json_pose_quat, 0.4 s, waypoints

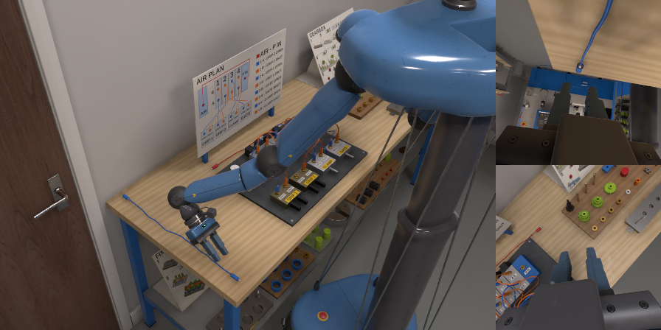R 572 -176 365, 56 -10 -82, -15 -99 2, 24. L 65 606 70, -67 -38 -64, 50 -87 0, 24. Base. Camera -840 854 1279, 70 -26 -66, -33 -94 2
{"right": {"position": [0.572, -0.176, 0.365], "rotation": [0.033, 0.952, -0.067, 0.296], "gripper": 0.024}, "left": {"position": [0.065, 0.606, 0.070], "rotation": [0.109, 0.875, 0.235, -0.409], "gripper": 0.024}, "base": [0.000, 0.000, 0.000]}

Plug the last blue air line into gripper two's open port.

{"left": {"position": [0.017, 0.579, 0.036], "rotation": [0.107, 0.876, 0.235, -0.408]}}
